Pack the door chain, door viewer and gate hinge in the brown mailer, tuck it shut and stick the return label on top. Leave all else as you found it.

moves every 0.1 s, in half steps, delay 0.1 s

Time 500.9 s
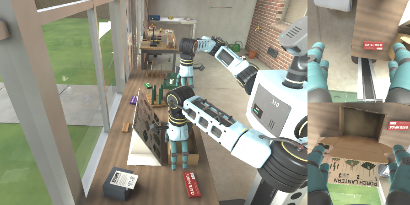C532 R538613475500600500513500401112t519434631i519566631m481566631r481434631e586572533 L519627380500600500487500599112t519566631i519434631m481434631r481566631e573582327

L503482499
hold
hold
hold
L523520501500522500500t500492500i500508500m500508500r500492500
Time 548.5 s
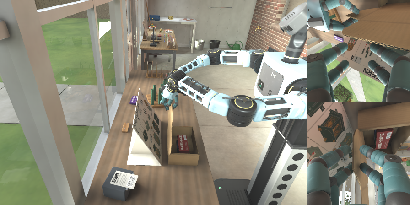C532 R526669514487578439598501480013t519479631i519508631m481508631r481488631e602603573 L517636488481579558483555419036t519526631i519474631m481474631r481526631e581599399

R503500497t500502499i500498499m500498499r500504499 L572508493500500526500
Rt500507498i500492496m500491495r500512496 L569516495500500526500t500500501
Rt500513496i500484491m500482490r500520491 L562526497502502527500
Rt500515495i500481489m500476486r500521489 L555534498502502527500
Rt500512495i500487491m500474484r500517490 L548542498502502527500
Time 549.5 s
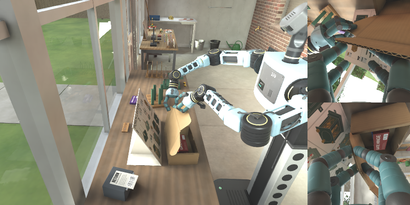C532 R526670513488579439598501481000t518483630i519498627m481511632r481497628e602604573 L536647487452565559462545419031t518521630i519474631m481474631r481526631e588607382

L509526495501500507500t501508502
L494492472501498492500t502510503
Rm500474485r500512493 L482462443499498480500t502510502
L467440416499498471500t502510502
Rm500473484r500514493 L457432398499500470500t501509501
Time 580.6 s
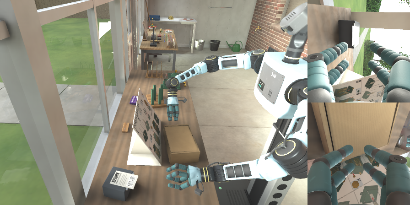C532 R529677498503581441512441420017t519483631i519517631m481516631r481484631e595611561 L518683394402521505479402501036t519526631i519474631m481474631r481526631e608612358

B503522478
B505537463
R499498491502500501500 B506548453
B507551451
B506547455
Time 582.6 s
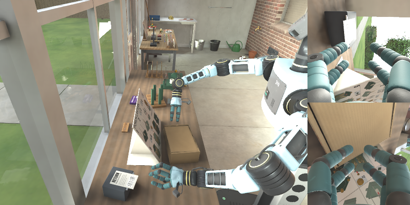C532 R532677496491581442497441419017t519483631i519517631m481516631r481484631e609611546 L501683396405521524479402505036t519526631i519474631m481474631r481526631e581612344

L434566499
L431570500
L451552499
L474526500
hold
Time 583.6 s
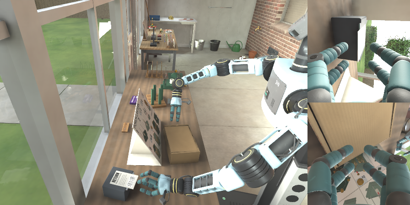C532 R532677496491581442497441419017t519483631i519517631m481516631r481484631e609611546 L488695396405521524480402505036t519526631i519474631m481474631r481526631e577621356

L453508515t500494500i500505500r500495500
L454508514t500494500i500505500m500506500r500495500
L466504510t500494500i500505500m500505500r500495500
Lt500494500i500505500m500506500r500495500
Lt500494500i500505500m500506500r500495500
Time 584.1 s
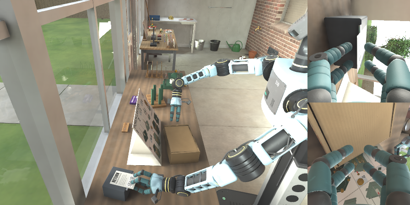C532 R532677496491581442497441419017t519483631i519517631m481516631r481484631e609611546 L479697399405521524480402505016t519515631i519483631m481483631r481517631e575625365

Lt500494500i500505500m500506500r500495500
Lt500494500i500505500m500506500r500495500
Lt500494500i500505500m500506500r500495500
Lt500495500i500505500m500506500r500495500
Li500505500m500506500r500495500
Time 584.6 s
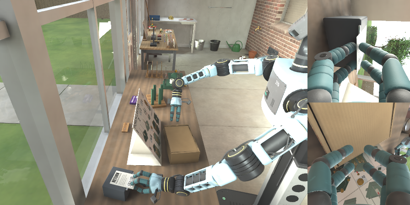C532 R532677496491581442497441419017t519483631i519517631m481516631r481484631e609611546 L479697399405521524480402505001t519507632i519489631m481491631r481511631e575625365

Lt500499500i500505500r500495500
Lt500496498i500504498m500504498r500497499
Lt500490495i500512494m500513493r500489494
Lt500484491i500520488m500521487r500481489
Lt500483491i500522487m500523486r500479488
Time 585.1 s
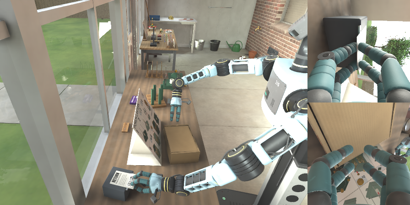C532 R532677496491581442497441419017t519483631i519517631m481516631r481484631e609611546 L479697399405521524480402505000t519505631i519493631m481495631r481507630e575625365

L504496500
L510486497r500481489
L517472496
L522458494e497462460
L522444494e497454454
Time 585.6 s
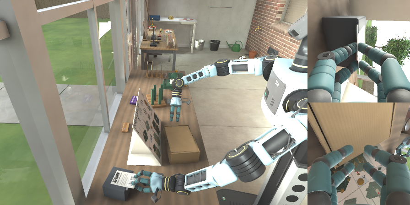C532 R532677496491581442497441419017t519483631i519517631m481516631r481484631e609611546 L480695399405521524479402505000t519504631i519493630m481495631r481506630e575624363

L519432495e501448451
L519428497e505450450
L513444499e505464465
L509466499e500480485
Le499494497
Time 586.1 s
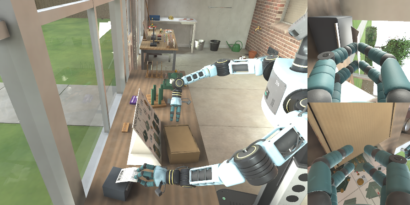C532 R532677496491581442497441419017t519483631i519517631m481516631r481484631e609611546 L484683398405521524479402505000t519504631i519493630m481495631r481506630e576614353

hold
hold
L502498501
R498498504500488500500 L526494500500498500500
R489498511500468500500 L570488503500494496500
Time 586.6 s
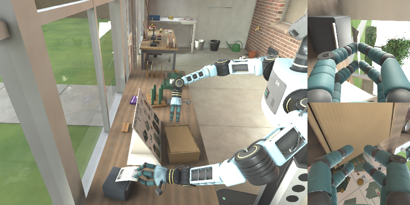C532 R532677496492581442498441419017t519483631i519517631m481516631r481484631e608611545 L484682398405521524479402505000t519504631i519493630m481495631r481506630e576613351

R487498512500460500500 L608484516500490494500
R493498508500468500500 L624482540499486491500
L621482568499486491500e502498496
L611482594499486491500e484506524
L605484609499486491500
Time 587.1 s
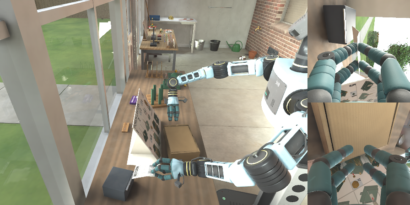C532 R530677498503581441513441420017t519483631i519517631m481516631r481484631e602612537 L506679406405527516474404503000t519504631i519493630m481495631r481506630e579611346

L600486616499486491500
L597486617499486491500
L597486617499486491500
L595486618499486491500e473546604
L589488622499486491500e477546616
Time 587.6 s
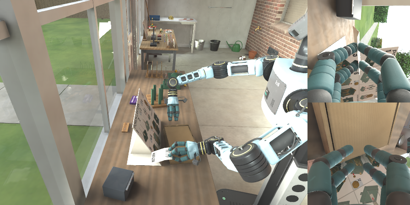C532 R530677498503581441513441420017t519483631i519517631m481516631r481484631e602612537 L525676429406533506467406501000t519504631i519493630m481495631r481506630e573618361

L580488627499486491500
L574490631499486491500
L569490634499486491500
L564490636499486491500
L561490637499486491500
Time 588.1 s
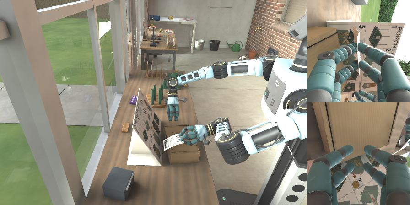C532 R530677498503581441513441420017t519483631i519517631m481516631r481484631e602612537 L540674456408538496462408498000t519504631i519493630m481495631r481506630e573628388

L558490638499486491500
L549492615500490494500
L533494572
L516496530501498498500
hold
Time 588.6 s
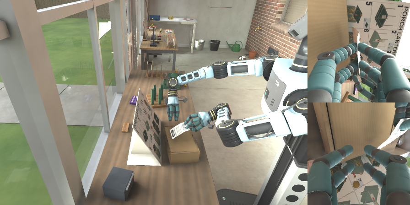C532 R530677498503581441513441420017t519483631i519517631m481516631r481484631e602612537 L548673476410542489458409495000t519504631i519493630m481495631r481506630e580631409

hold
hold
hold
hold
R503498497
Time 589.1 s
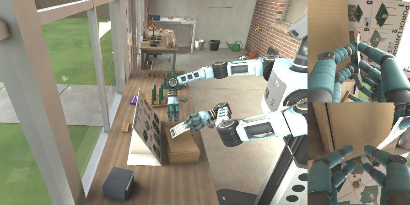C532 R530677498503581441513441420017t519483631i519517631m481516631r481484631e602612537 L548673476410542489458409495000t519504631i519493630m481495631r481506630e580631410

R504498495 L500498496
hold
hold
hold
L503526497501500498500
R503498493 L503552497500502494500
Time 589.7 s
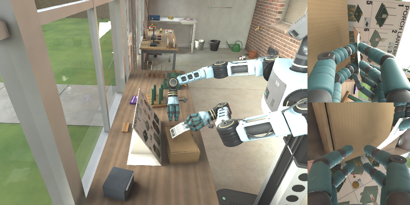C532 R530677498503581441513441420017t519483631i519517631m481516631r481484631e603612537 L548674476410542489458409495000t519504631i519493630m481495631r481506630e580631410

R506504464 L506566496502502486500
R511512431 L508562497503502476500
R513518404 L510554496506500464500
R515520394500502500500e488508476 L512546498506500459500
R513526399 L510530497505500467500
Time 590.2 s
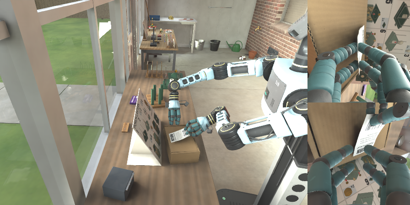C532 R531680485503581441512442420017t519483631i519517631m481516631r481484631e602614535 L550686476419558491443418494000t519504631i519493630m481495631r481506630e582635408

R512534412
R511542442 L503504499
R508548469
R505544489
R503538497
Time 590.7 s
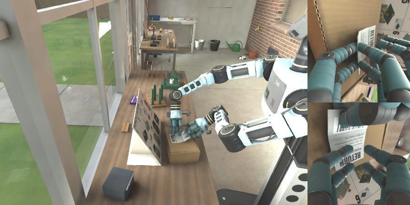C532 R533688474502581441512441420017t519483631i519517631m481516631r481484631e600618529 L550689476424564492436423493000t519504631i519493630m481495631r481506630e582635407

R503524499
L503498499
hold
Rt500493502
Rt499492503r500497502
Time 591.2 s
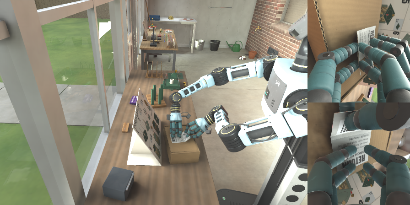C532 R533690474502581441512441420011t519489629i519517631m481516631r481486630e600619528 L550689476424564491436423493000t519504631i519494630m481495631r481506630e582635407

Rt499491503r500496502
Rt499490504r500495502 Lt500492496i500511494m500512494r500490495
Rt499489504 Lt499500500i500499500m500501500r500501500
Rt500488504r500494502 Lt500502500i500498500m500498500r500502500
Rt500487504r500494502 Lt500504500i500496500m500496500r500504500
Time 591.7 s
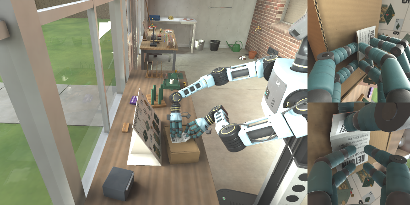C532 R533690474502581441511441420012t519488630i519517631m481516631r481486630e600619528 L550689476424564491436423493000t518505631i519492631m481494632r481507630e582635407

Rt500487503 Lt500511500i500492500m500491499r500509501
Rt499487503r500493502 Lt500510500i500491500m500492499r500507501
Rt499486503 Lt500506500i500494500m500493498
Rr500493502 Lr500502500
L504498500
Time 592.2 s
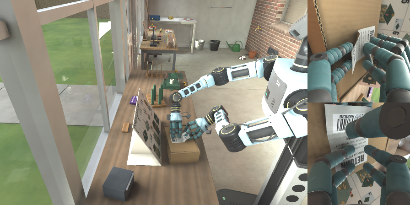C532 R533690474502581441511441420014t519486630i519517631m481516631r481485631e600619528 L550689476424564491437423493017t518516631i519482631m481481631r481515631e582635407

Rt499486504r500493503 L507498499m500500498r500501500
Rt499485504 L513498501m500501498
Rr500492503 L517498500m500502499
L523498501m500503499
R502510501t499484503r500492502 L527498502m500504499
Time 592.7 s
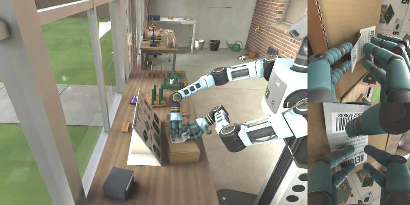C532 R533690474502581441511441420015t519486631i519517631m481516631r481485631e600619528 L551689476423564491437423493018t518516631i519482631m481480631r481516631e582635407

L533498503m500504498e502498505
L535496503501502498500i500501500m500504498
Rr500492502 L529498503i500502500m500504498
Rt499485504r500492502 L522498505
Rt499485504 Lm500501500
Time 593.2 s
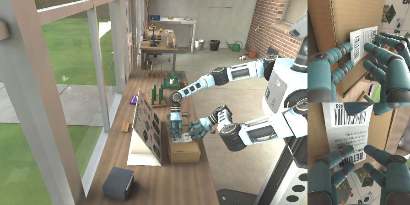C532 R533689474503581441511441420016t519484631i519517631m481516631r481484631e600618528 L557688476423564492437423493016t518516631i519483631m481485630r481516631e583635408

Lm500499501
hold
Lm500499501
Rt499484503
hold
hold
L496500498
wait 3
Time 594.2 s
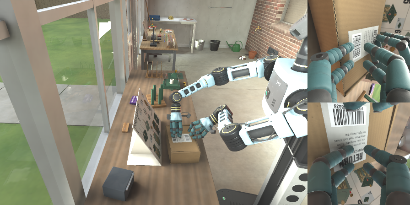C532 R533689474503581441511441420016t518484631i519517631m481516631r481484631e600618527 L557689476424564492436423493016t518516631i519484631m481484631r481516631e583636408

hold
R504496523499504502500r500493501 L498486499500504483500
R508482549499506502500t500484503 L493472501502506468500
R507480589 L478466500502506468500
R506484613t500489502r500500501 L461472499
R507498604t500495501r500505499e520492536 L429482495501502492500
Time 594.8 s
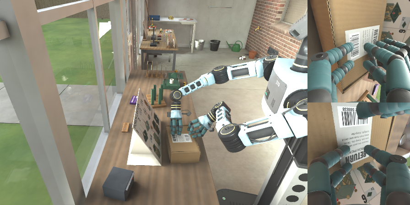C532 R533688480501581441509441420025t518475633i519517631m481516631r481478632e602618533 L555686476432573494427432494016t518516631i519484631m481484631r481516631e581634406

R512510578t500501500r500506499 L400492492
R511520543t500504500 L378504487
R506524522t500505499 L374514486
R505520509t501503500 L399526487
L432532492
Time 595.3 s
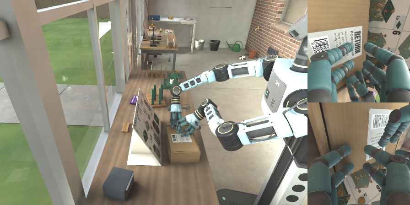C532 R534689495500580441510441420019t518481632i519517631m481516631r481483631e605617538 L536685475435576494424435495016t518516631i519484631m481484631r481516631e576630403

Rt501497501 L467530495
L494524498
L522514500
Rt500494502 L545508501
Rr500498500 L564506502
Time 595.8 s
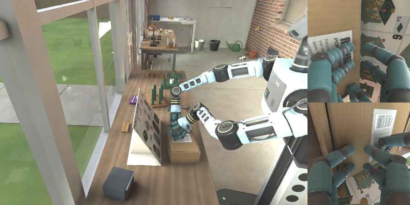C532 R534690496500581441510441420014t519486631i519517631m481516631r481485631e605618538 L529690475435575495425434495014t518516631i519486630m481486630r481516631e577630404

Rt500493502 L574504504i500498501
L578504504i500497501m500497501
Rt501492502r500497501 L580504504i500496502m500496502
L580504504
R503502497t501492502 L576500505i500495502m500495502
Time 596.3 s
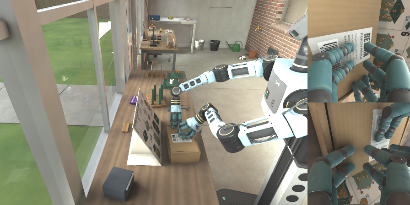C532 R535690495501581441510441420015t518486631i519517631m481516631r481485631e605618538 L542691476434575495425434495013t518516631i519486630m481486630r481516631e579633404

R505486498t500491502 L563488504
R505468498 L547470502m500495501
R503450499r500499500 L528448500
R503442499t500500501r500501500 L513436499i500501499m500501499
R503454499t500505499 L505448498
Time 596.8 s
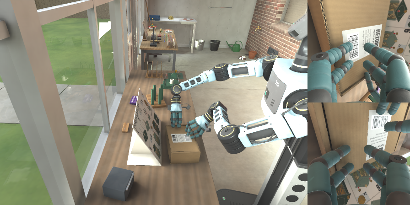C532 R535686495501581441510441420023t519478632i519517631m481516631r481483631e606616540 L554687477435576495425434495018t518516631i519482632m481482632r481516631e580635404

Rt500506498 Li500502499
hold
Lm500501500
Rt500501500
R502498496
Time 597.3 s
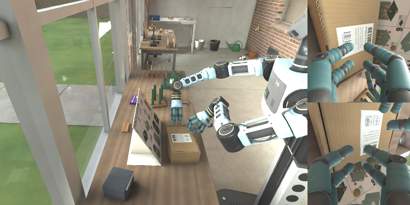C532 R535681495501581441510441420017t519484631i519517631m481516631r481484631e607614542 L554681477435576495425434495016t518516631i519484631m481484631r481516631e579633404

hold
hold
R500498496 L503498497
hold
hold
L503500497
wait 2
R518476525t500488500i500512500m500513500r500488500 L512482460501500492500t500512500i500489500m500488500r500512500
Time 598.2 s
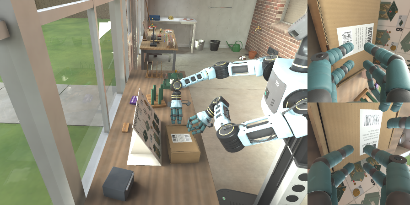C532 R534681495501581441510441420017t519484631i519517631m481516631r481484631e606614542 L554680477435576495425434495016t518516631i519484631m481484631r481516631e579633404

R533454552t500478500i500521500m500522500r500478500e530470549 L522466420503500482500t500522500i500478500m500478500r500522500
R545434574i500519500m500520500e548462567 L531454387503500476500
R550428579e554460565 L533450375502500473500
R551426581 L534450374500500472500
R548432578 L532452379500500472500i500498500
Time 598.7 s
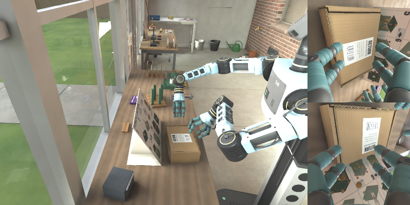C532 R540672505500581441510441420056t519463631i519536631m481536631r481464631e613609551 L558675463443582497418443494056t518537631i519464631m481464631r481535631e576633389

R535450557 L525464413499498480500
L514480450498498488500
hold
R503496503
hold
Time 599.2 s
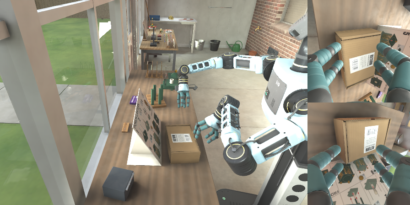C532 R546663516500581441510441420059t519462631i519537631m481538631r481462631e621605558 L563668447454589497411454493059t518538631i519462631m481462631r481537631e576631374

R503498499
L503498497
hold
R503500499
hold
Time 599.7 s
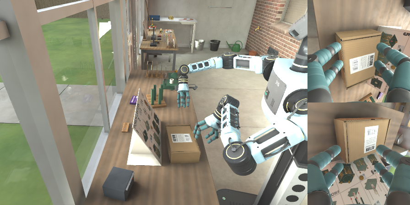C532 R546663516500581441510441420059t519462631i519537631m481538631r481462631e621605558 L563668447455589496411454493059t518538631i519462631m481462631r481537631e576631374

hold
hold
hold
hold
hold
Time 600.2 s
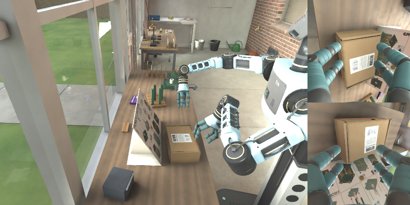C532 R546663516501581441510441420059t519462631i519537631m481538631r481462631e621605558 L563668447455589496411454493059t518538631i519462631m481462631r481537631e576631374

hold
hold
hold
hold
hold
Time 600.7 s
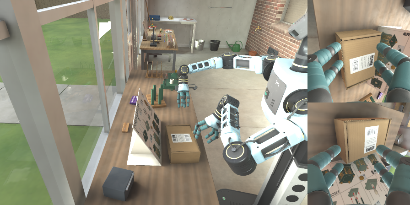C532 R546663516501581441510441420059t519462631i519537631m481538631r481462631e621605558 L563668447455589496411454493059t518538631i519462631m481462631r481537631e576631374

done
